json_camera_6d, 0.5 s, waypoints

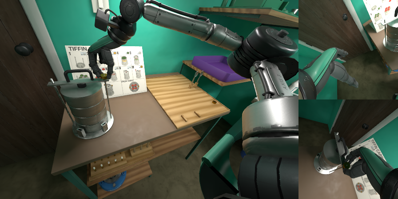R -165 -92 388, -12 78 62, -94 -28 17, 21, tips 14 29 125, 24 65 126, 6 65 126, -10 40 66, -22 39 60. L -427 37 127, -12 77 62, 56 57 -60, 96, tips 15 12 123, 21 -106 124, 4 -106 125, -13 -107 122, -28 -104 102. Base. Head -35 29. Camera 439, 12 -77 -62
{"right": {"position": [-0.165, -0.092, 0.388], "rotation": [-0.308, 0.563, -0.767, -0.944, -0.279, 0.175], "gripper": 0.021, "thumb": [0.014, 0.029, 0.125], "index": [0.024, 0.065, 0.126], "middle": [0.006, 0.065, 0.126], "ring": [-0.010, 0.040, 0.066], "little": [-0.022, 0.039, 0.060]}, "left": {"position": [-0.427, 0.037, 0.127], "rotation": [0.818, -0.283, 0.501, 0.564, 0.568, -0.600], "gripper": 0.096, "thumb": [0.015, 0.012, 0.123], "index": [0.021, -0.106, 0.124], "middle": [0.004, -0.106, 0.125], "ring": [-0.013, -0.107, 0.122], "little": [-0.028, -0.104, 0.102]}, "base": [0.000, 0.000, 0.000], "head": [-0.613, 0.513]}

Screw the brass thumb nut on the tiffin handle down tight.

{"right": {"position": [-0.166, -0.090, 0.388], "rotation": [-0.963, 0.070, -0.261, -0.247, -0.621, 0.744], "gripper": 0.004, "thumb": [0.017, 0.048, 0.118], "index": [0.022, 0.054, 0.123], "middle": [0.006, 0.054, 0.122], "ring": [-0.010, 0.040, 0.061], "little": [-0.020, 0.039, 0.055]}, "left": {"position": [-0.427, 0.037, 0.127], "rotation": [0.818, -0.283, 0.501, 0.564, 0.568, -0.599], "gripper": 0.096, "thumb": [0.015, 0.012, 0.123], "index": [0.021, -0.106, 0.124], "middle": [0.004, -0.106, 0.125], "ring": [-0.013, -0.107, 0.122], "little": [-0.028, -0.104, 0.102]}, "base": [0.000, 0.000, 0.000], "head": [-0.611, 0.513]}
